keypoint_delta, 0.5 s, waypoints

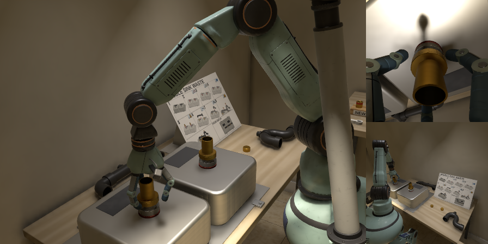R -120 550 802, 0 100 0, -100 0 9, 68, tips 0 -42 147, 37 21 147, -36 21 146. Base. Camera 725, -2 39 92, 100 5 0

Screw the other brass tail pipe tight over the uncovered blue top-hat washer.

R497500501463500585538500414t500500500i500500500m500500500 B501500500
